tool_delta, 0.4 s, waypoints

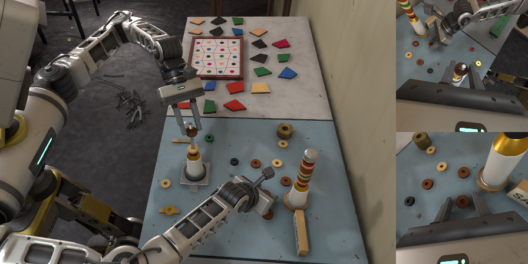R 148 831 517, 50 70 50, 70 0 -71, 48. L -52 640 598, 24 73 -64, -94 0 -35, 31. Base. Camera 848, -4 74 67, 100 5 0

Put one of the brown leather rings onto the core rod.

R500500500 L466500534500502500470 B500500500
